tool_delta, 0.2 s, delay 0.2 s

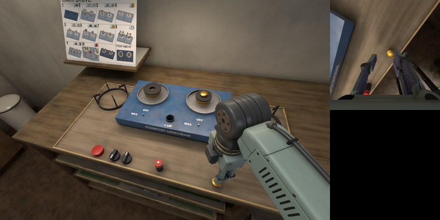R 120 473 185, 0 100 1, 23 1 -97, 43. Base. Camera 554, -6 74 67, 100 8 0

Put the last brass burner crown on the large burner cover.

R496520516499499500500 B500500500
